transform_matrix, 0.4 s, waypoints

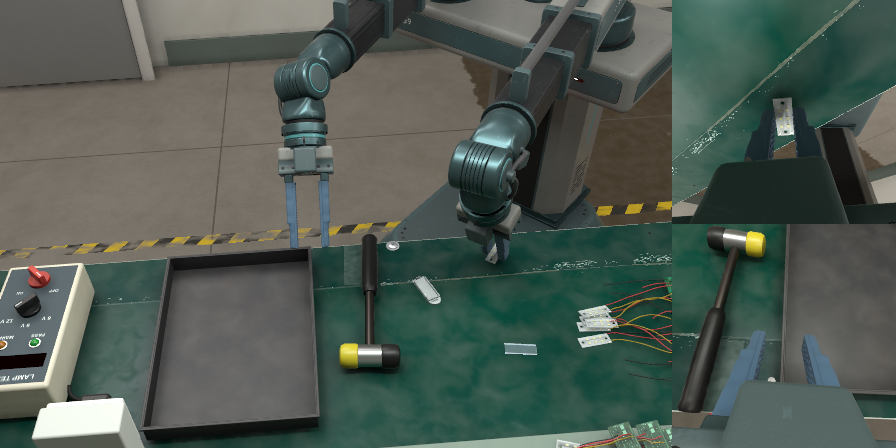R 777 88 76, 51 47 -72, 69 -73 1, 34. L 577 290 29, -39 -3 -92, 11 -99 -1, 16. Camera 1289 630 789, -53 -51 -68, -66 75 -4
right matrix: 0.522 0.686 0.506 0.777 0.498 -0.727 0.472 0.088 0.692 0.006 -0.722 0.076; gripper: 0.034
left matrix: 0.913 0.105 -0.393 0.577 0.100 -0.994 -0.033 0.290 -0.394 -0.009 -0.919 0.029; gripper: 0.016

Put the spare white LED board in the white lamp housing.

right matrix: 0.523 0.686 0.506 0.777 0.499 -0.727 0.471 0.088 0.692 0.006 -0.722 0.076
left matrix: 0.747 0.567 -0.348 0.630 0.515 -0.824 -0.237 0.271 -0.421 -0.002 -0.907 0.031; gripper: 0.012
